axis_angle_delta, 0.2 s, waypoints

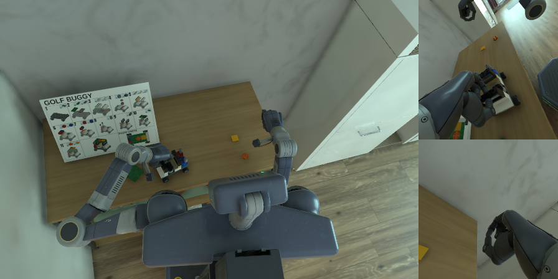R 520 -208 151, 50 0 -87, 86 9 50, 0, tips 17 40 106, 20 51 108, 7 44 67, -10 42 60, -22 40 55. L 346 237 89, 2 0 -100, -49 87 -1, 3, tips 18 -34 105, 19 -58 105, 6 -45 63, -10 -43 56, -22 -42 51. Base. Camera -162 173 1268, 46 -11 -88, -6 -99 9

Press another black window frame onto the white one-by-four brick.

right position: 0.1 0.1 0.0; rotation: -0.98 0.17 0.01 0.1; thumb: 0.0 0.1 -0.1; index: 0.1 -0.2 -0.1; middle: 0.0 0.0 0.0; ring: 0.0 0.0 0.0; little: 0.1 0.0 0.0
left position: -0.1 0.1 -0.5; rotation: 0.63 0.77 -0.10 0.4; gripper: 0.0; thumb: 0.2 -1.6 -0.8; index: 0.3 1.5 -0.6; middle: 0.0 0.0 0.0; ring: 0.0 0.1 0.0; little: 0.0 0.0 0.0
base: 0.0 0.0 0.0
